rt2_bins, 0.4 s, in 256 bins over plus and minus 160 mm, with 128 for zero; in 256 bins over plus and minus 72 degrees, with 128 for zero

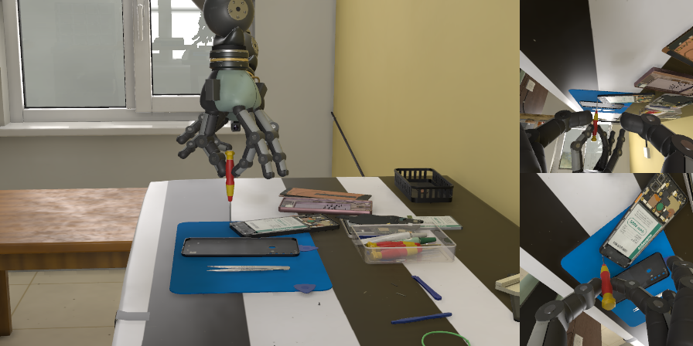R 328 86 801, 0 -14 -99, 86 -51 7, 6, tips 0 -12 144, 23 78 145, 0 11 146, -23 78 145. L 348 270 788, 0 -71 -71, 100 0 0, 29, tips 0 24 129, 23 -102 129, 0 -23 131, -23 -103 129. Base. Camera 321 -1054 1051, 4 97 -22, 100 -4 0

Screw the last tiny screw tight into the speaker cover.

0 128 128 131 128 128 130 255 128 128 128 128 128 128 128 128 128 128 128 128 128 128 128 128 128 128 196 128 128 128 128 128 128 128 128 128 128 128 128 128 128 128
